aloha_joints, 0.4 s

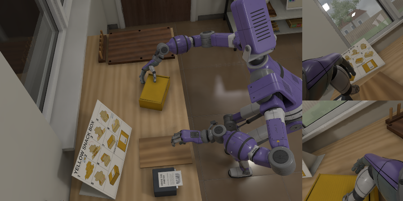R joints 83 43 -49 70 89 -48 45, 664 -182 71, -1 83 -56, 92 -20 -32, 70, tips 14 4 124, 21 89 125, 4 89 125, -12 90 121. L joints 79 92 -69 137 -6 -43 94, 501 301 154, 57 -2 -82, -82 4 -57, 27, tips 15 -26 125, 21 -67 125, 4 -68 125, -12 -69 122. Torso joints 345. Base. Camera 537 999 1429, 6 -60 -80, -100 -1 -7
[1.373, 1.605, -1.209, 2.385, -0.110, -0.750, 1.642, 0.28, 0.015, -0.026, 0.125, 0.021, -0.067, 0.125, 0.004, -0.068, 0.125, -0.012, -0.069, 0.122, 1.447, 0.749, -0.847, 1.226, 1.553, -0.845, 0.789, 0.73, 0.014, 0.004, 0.124, 0.021, 0.089, 0.125, 0.004, 0.089, 0.125, -0.012, 0.090, 0.121, 0.345, 0.000, 0.000, 0.000]

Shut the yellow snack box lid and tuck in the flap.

[1.456, 1.856, -1.490, 2.239, -0.698, -0.554, 2.243, 0.28, 0.015, -0.026, 0.125, 0.021, -0.067, 0.125, 0.004, -0.068, 0.125, -0.012, -0.069, 0.122, 1.444, 0.745, -0.850, 1.221, 1.546, -0.835, 0.785, 0.57, 0.011, 0.012, 0.125, 0.021, 0.089, 0.125, 0.004, 0.089, 0.125, -0.013, 0.090, 0.121, 0.346, 0.000, 0.000, 0.000]
